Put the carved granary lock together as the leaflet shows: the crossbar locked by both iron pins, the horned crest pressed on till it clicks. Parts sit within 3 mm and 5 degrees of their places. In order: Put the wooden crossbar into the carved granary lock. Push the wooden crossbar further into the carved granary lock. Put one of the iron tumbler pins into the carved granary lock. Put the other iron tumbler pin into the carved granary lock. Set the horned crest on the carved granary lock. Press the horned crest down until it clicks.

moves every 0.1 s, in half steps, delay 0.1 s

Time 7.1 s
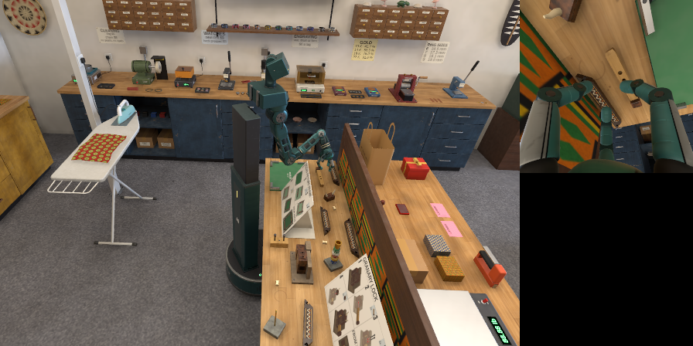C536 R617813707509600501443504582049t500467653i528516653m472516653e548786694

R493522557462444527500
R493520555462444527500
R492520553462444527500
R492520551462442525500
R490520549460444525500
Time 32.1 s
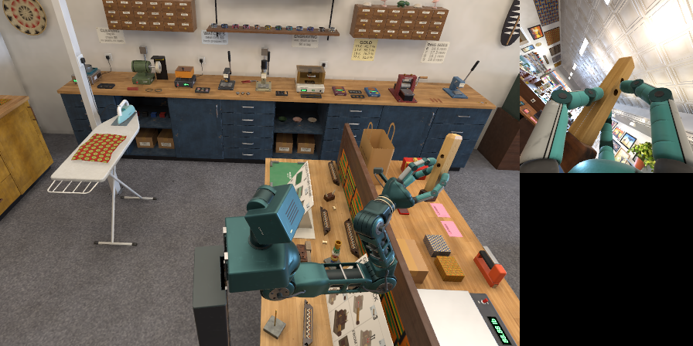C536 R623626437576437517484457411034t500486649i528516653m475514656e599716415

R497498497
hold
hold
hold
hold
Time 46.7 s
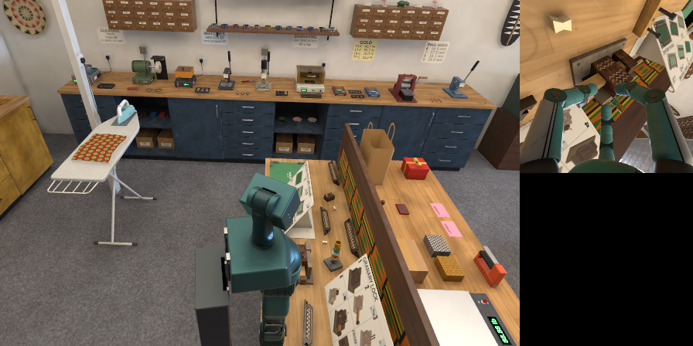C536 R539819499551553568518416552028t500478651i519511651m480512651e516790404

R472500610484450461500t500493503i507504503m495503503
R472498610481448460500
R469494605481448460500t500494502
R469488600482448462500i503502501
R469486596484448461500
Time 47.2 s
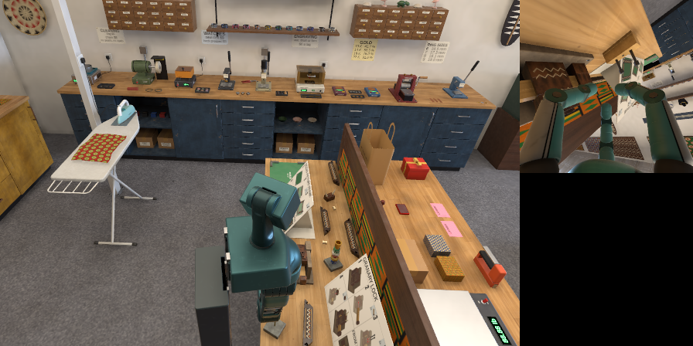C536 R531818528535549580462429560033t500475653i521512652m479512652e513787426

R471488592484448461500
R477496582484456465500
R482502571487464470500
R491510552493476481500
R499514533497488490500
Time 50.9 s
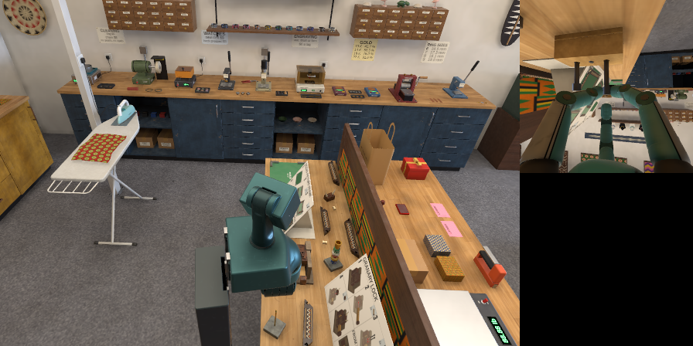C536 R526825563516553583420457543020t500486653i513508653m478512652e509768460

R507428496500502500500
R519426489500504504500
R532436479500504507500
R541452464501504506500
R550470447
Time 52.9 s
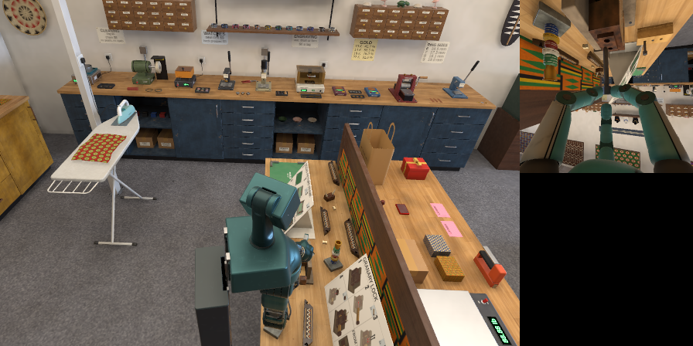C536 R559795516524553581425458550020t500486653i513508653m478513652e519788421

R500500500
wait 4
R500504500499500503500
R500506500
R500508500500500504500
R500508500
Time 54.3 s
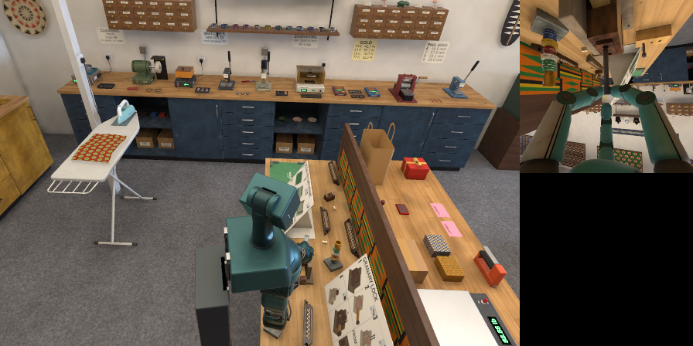C536 R559798516523553581426455550020t500486653i513508653m478513652e520788420

R500506500
R500508500
R499508498
R499510498
R500510500
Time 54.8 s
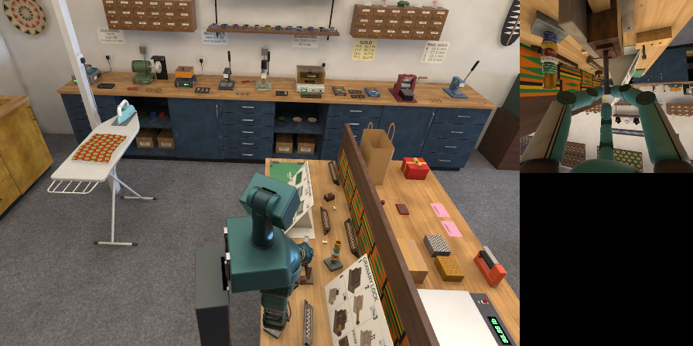C536 R559800516523553581426455550020t500486653i513508653m478513652e519788419

R500512500
R500512500
R500512500
R500512500
R499512498
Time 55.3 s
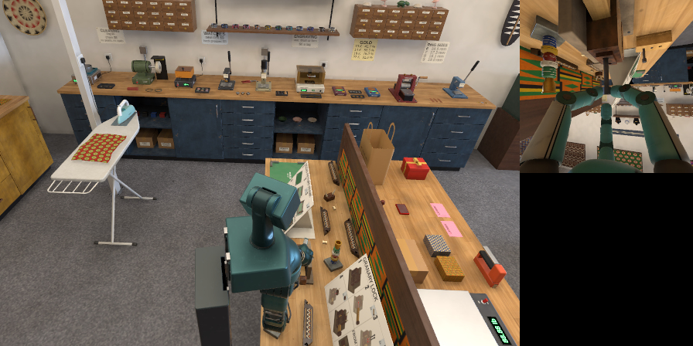C536 R559803516523553581426455550020t500486653i513508653m478513652e519789418

R500510500
R500510500
R502510499
R502512499
R500512500
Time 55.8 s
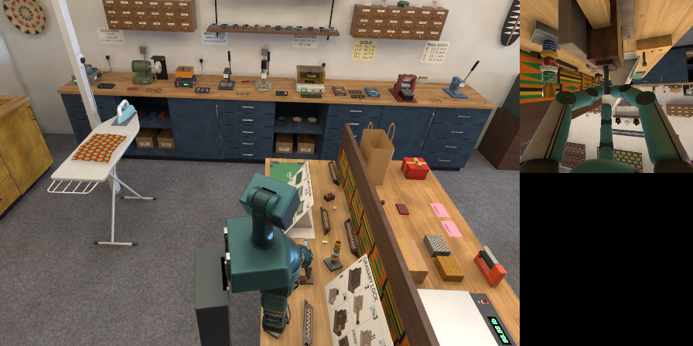C536 R559806516523553581426455550020t500486653i513508653m478513652e519789417

R500512500
R500510500
R499512498
R499512498
R500512500
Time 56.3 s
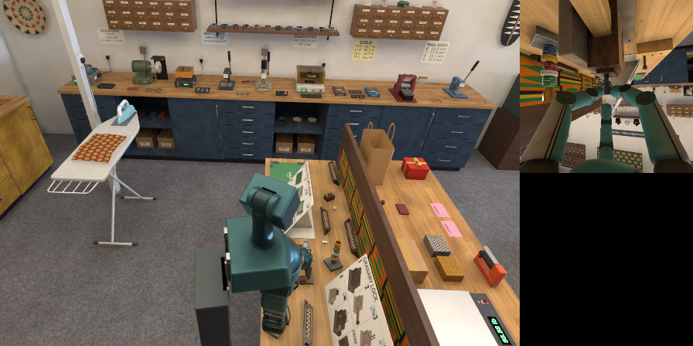C536 R559809516523553581426455550020t500486653i513508653m478513652e519789416

R500510500
R500510500
R500512500
R500512500
R500508500
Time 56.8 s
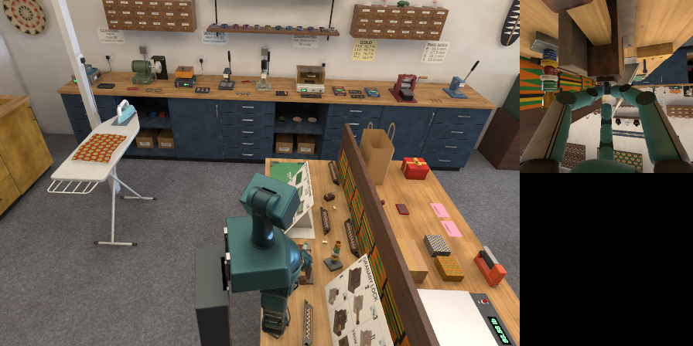C536 R559812516523553581426455550020t500486653i513508653m478513652e519789416

R500504500
hold
hold
R499498498t500499500i499500500
R500496500t500499500
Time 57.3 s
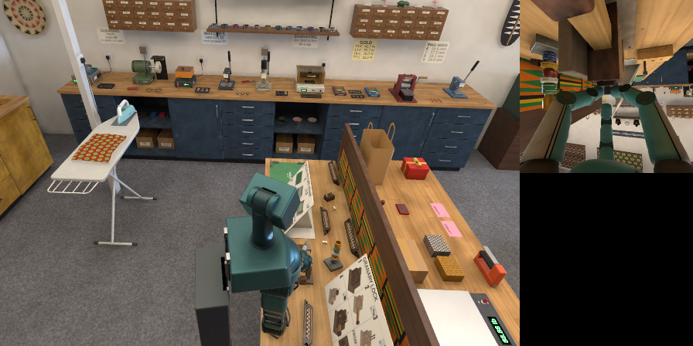C536 R559814516523553581426455550020t500486653i513508653m478513652e518789415

R500494500i501500500
R500490500t500500499i501501500m498501500
R500482500t500499499i502501499m497502500
R501470502t500498500i502501499m496502500
R500466512t500490500i508505499m494504500
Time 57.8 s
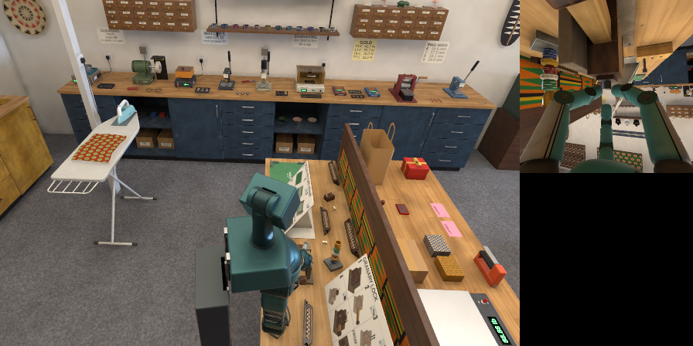C536 R559810516523553582426455550024t500484652i516509653m477514653e519789416

R498468524501500497500i507504500m496502500
R491480547500498496500t500493500m499501500
R482494567497496495500i502501500m502499500
R464506584495494499500m503498500
R448518592493494500500m504498500
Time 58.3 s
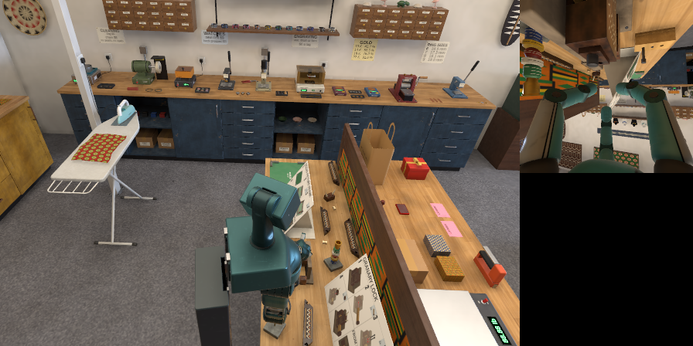C536 R556805528523554581424458549038t500474653i522513653m473515653e520787425

R434528588492494502500m504498500
R429536580492492502500
R435538567495492503500
R450540553495494503500
R471534538497496502500
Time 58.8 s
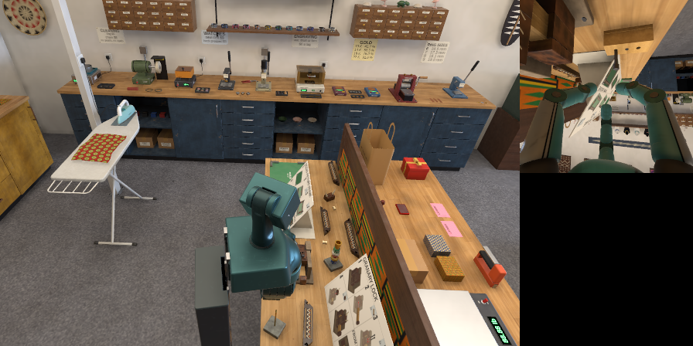C536 R539814549517559579421460547035t500474653i522513653m478513653e516779444

R488528526498496501500
R498516513498498501500
hold
hold
hold
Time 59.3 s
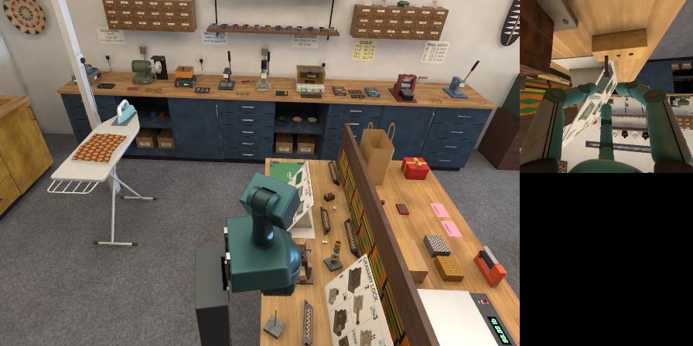C536 R537819554515560578421460546035t500474653i522513653m478513652e515775451

R500500500
hold
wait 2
R502510508
R505520520
R508530533
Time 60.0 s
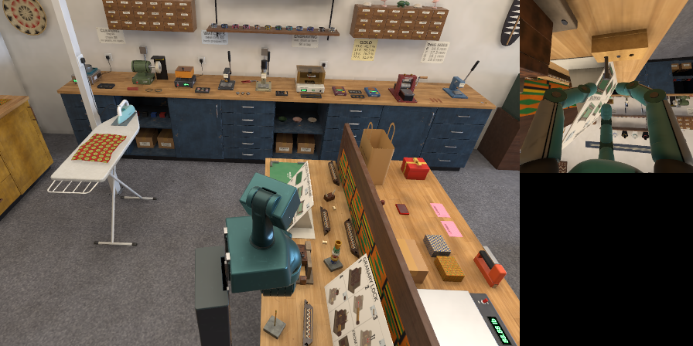C536 R537820555515560578421460546035t500474653i522513653m478513652e515775451

R506534538
R505530532
R504518523
R503508510
hold
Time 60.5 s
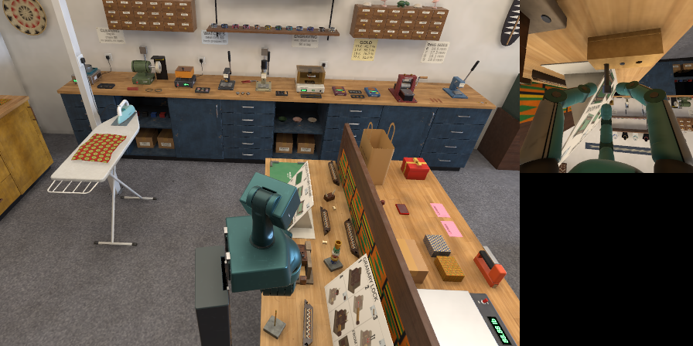C536 R538827563515560578421460546035t500474653i522513653m478513652e516766462

hold
hold
Rt500510500i491495500
Rt500512500i490494500
hold
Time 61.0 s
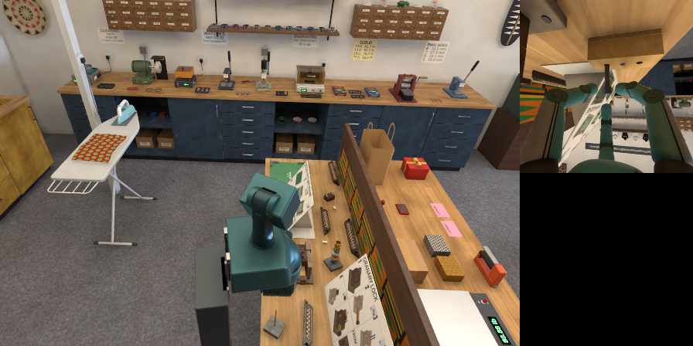C536 R539827563515560578421460546030t500479653i519511653m478513652e516765463

hold
Ri496498499
Rt500504499i494497498
Rt500505498i492495497
Rt500506497i491495496
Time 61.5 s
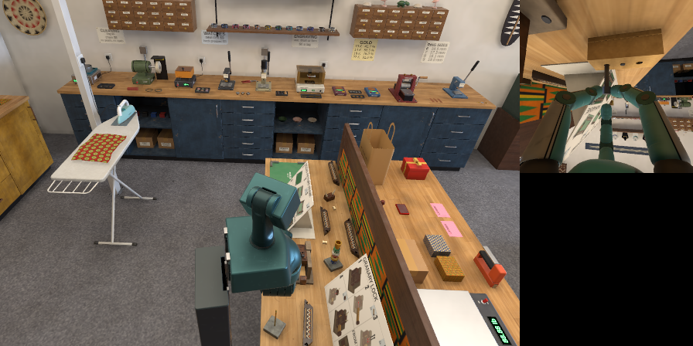C536 R538827563515560578421460546021t500485653i514508653m478513652e516765463

Rt500506496i490494494
Rt500507496i489494493
hold
hold
R500484500
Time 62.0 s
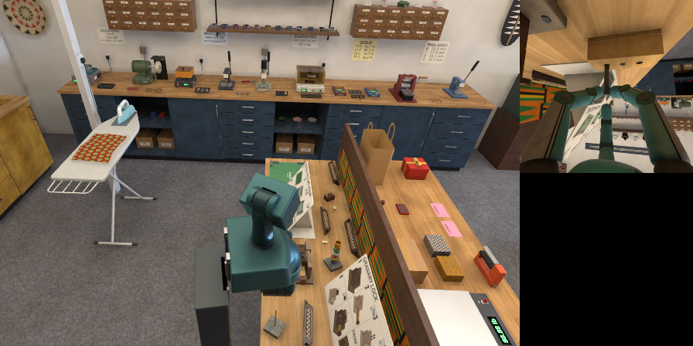C536 R538827563515560578421460546020t500485652i513507652m478513652e516765463

R500466500
R500448500
R502440496
R510442485
R521448469499498498500
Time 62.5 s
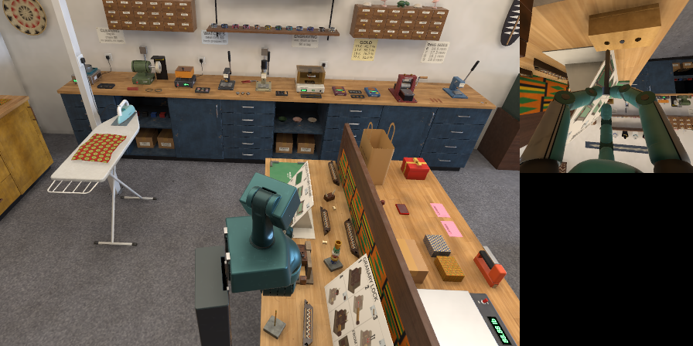C536 R539816562515560578421460546020t500485652i512507652m478513652e516768460

R537448450499496498500
R549442434502496499500
R553442422502496499500
R554444414501494502500
R549448410501494502500
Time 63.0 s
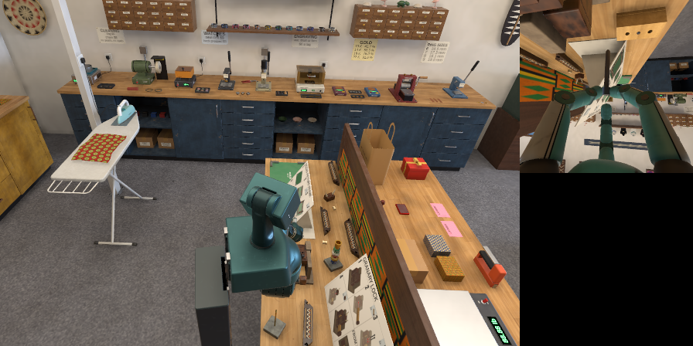C536 R550802546513560579419461544020t500485652i512507652m478513652e520777447

R540452411500494500500
R529460420
R521470434500498500500
R514486454502498499500
R510502471
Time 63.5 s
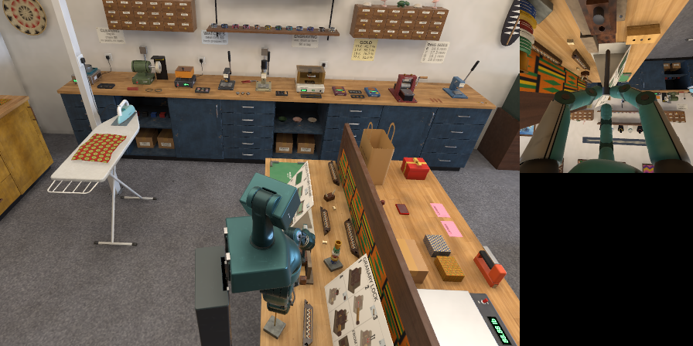C536 R558791525509560579418460540020t500485652i512507652m478513652e524784434

R505520485
R502528496
R500522500
hold
hold
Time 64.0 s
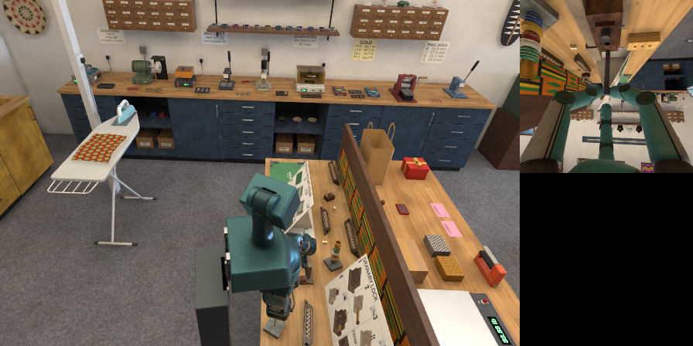C536 R559796523509560580417460540020t500485652i512507652m478513652e523786428

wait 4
R500500500
R500504500499500498500
R497506499500500496500
R497506499500500493500
R499506498
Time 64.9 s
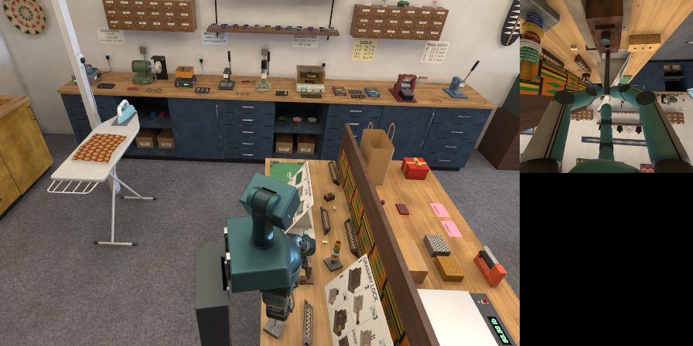C536 R558797523511560579417462540020t500485652i512507652m478513652e523786428

R499506498501500497500
R500506500499500498500
R500506500
R500506500
R500506500
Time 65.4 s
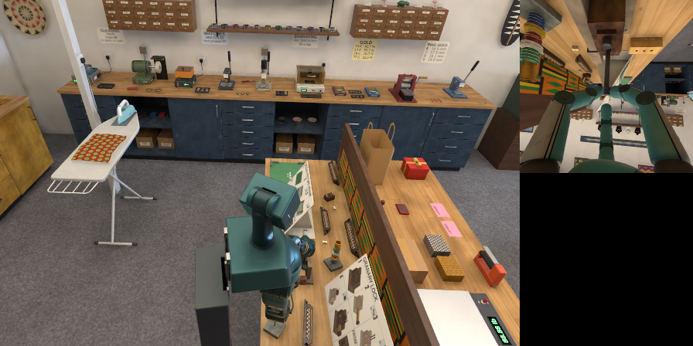C536 R558798523512560579416464540020t500485652i512507652m478513652e522786427

R500506500
R500506500
R499508498
R499510498
R500512500
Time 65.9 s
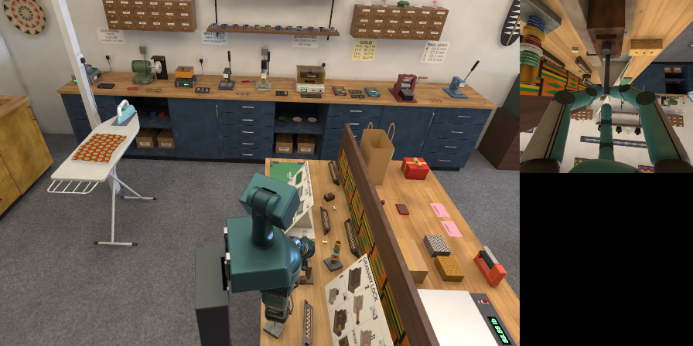C536 R558800523512560579416464540020t500485652i512507652m478513652e522787426

R500510500
R500510500
R500512500
R500512500
R500510500
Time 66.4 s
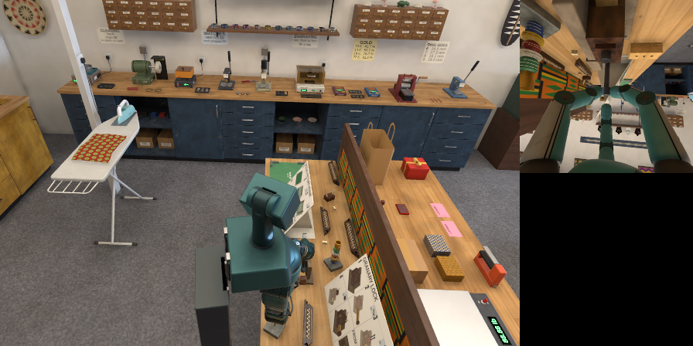C536 R558803523512560579416464540020t500485652i512507652m478513652e521787425

R500510500
R500512500
R499512498
R499512498
R500512500
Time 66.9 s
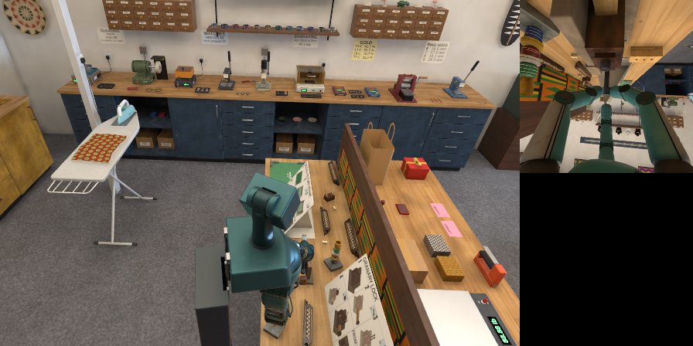C536 R558806523512560579416464540020t500485652i512507652m478513652e521787424

R500512500
R502512499
R500510500
R500510500
R500510500
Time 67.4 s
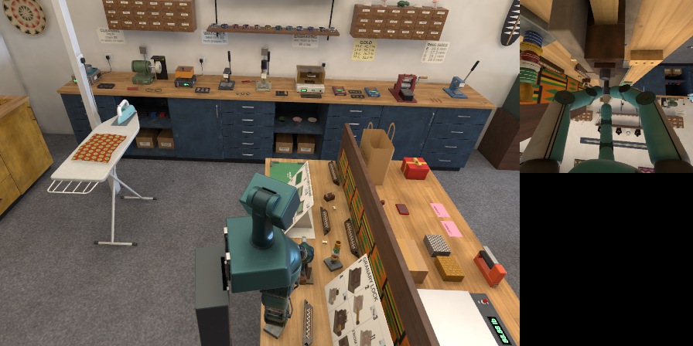C536 R558809523512560579416464540020t500485652i512507652m478513652e521788423

R500512500
R500512500
R500512500
R499510498
R499508498
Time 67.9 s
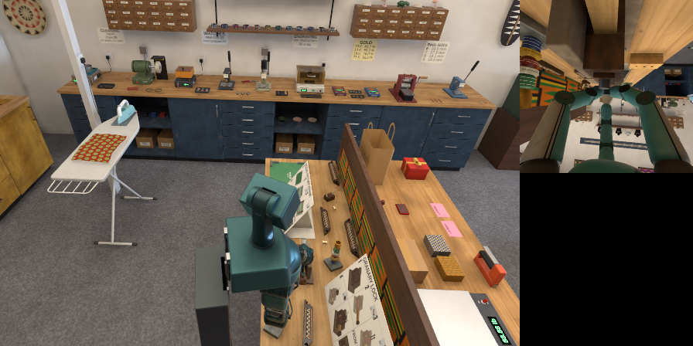C536 R558813523512560579416464540020t500485652i512507652m478513652e521788422

hold
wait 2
R502498499t500501500i500500501
R502496499t500500499i499500500
R500494500t500499500i501500500m499501500
R500490500t500499500i501500499m498501500
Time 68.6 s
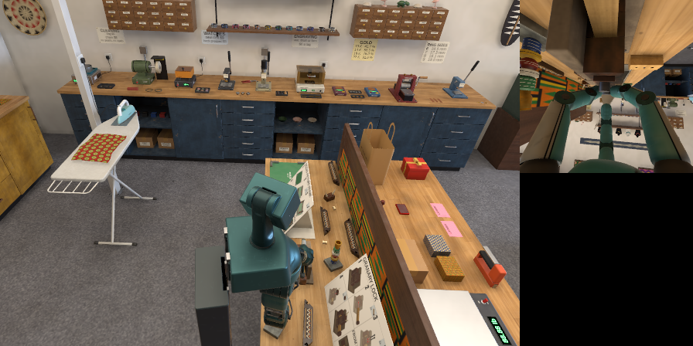C536 R558813523512560579416464540022t500484653i514508653m478513652e521788422

R500482500t500498500i501501499m497502500
R500472500t500497500i502501499m497502500
R500458500t500489500i510506500m493504500
R500448500t500485500i514508500m489506500
R500448500t500482500i517510500m485508500
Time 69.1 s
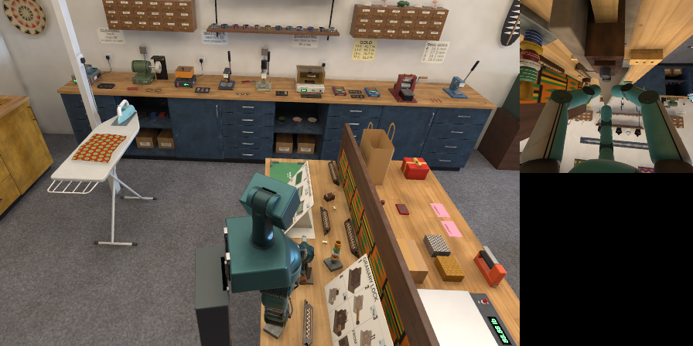C536 R558807523512560579416464540030t500479653i517510652m474515653e521787423

R500458500t500482500i517510500m484509500
R500476500t500482500i517510500m483510500
Rt500484500i515509500m485508500
Rm492505500
Rm498501500
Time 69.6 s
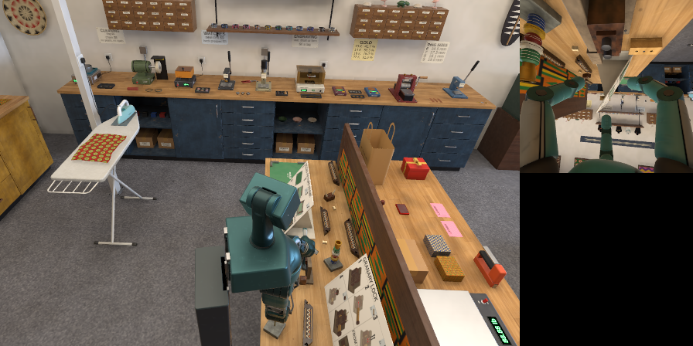C536 R558798522512560579416464540084t500452653i541524653m452528653e522787427

Rm502499500
Rm503498500 B498500504
Rm504498500 B494500512
B490500522
B486500531
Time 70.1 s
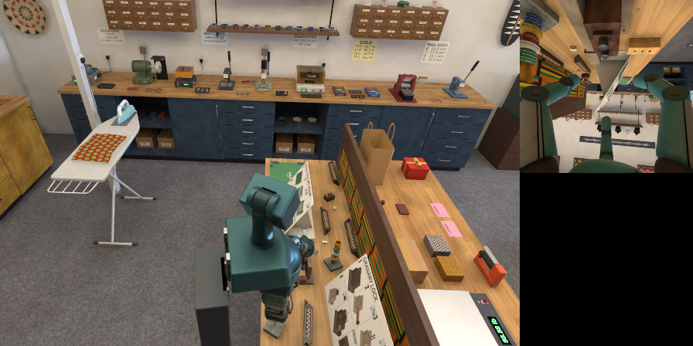C536 R556799523511560579415464539092t500447653i546527652m451528653e520787427

R494498501 B481499539
B477499547
B474499554
R497500499 B471498560
B468498567
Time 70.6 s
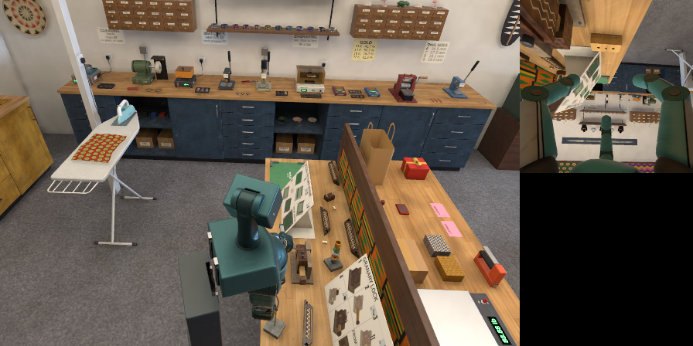C536 R526799529499560580410464526091t500447653i546527652m453527653e506786428

R497500499500498500500 B466498571
B464497576
B462497580
R498498498 B460497581
B460497582
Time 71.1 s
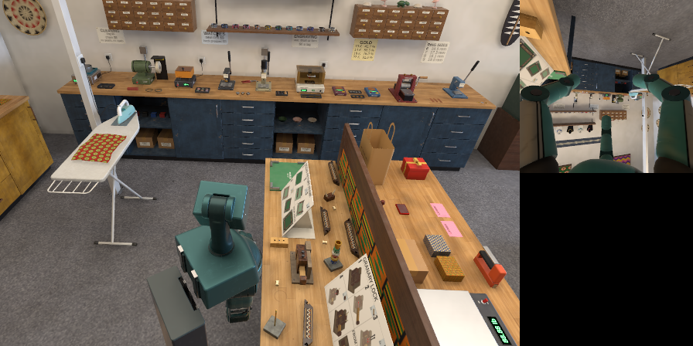C536 R473799527477560576407464500091t500447653i546527652m453527653e480787424

B459497585
B460497584
B460497583
B461497581
B462497578
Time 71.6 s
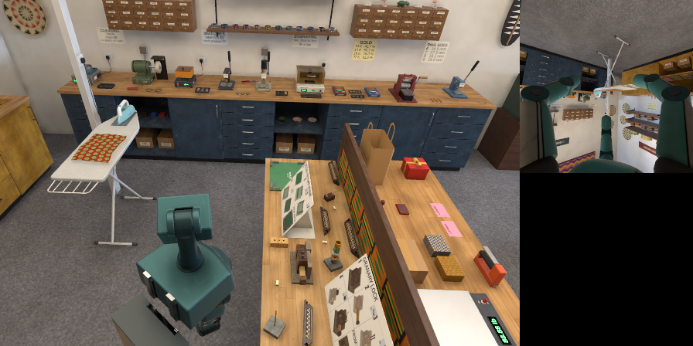C536 R414799507455560566411464472091t500447653i546527652m453527653e453786412

B465497574
B467497568
R504500501 B470498562
B473498555
B476498549
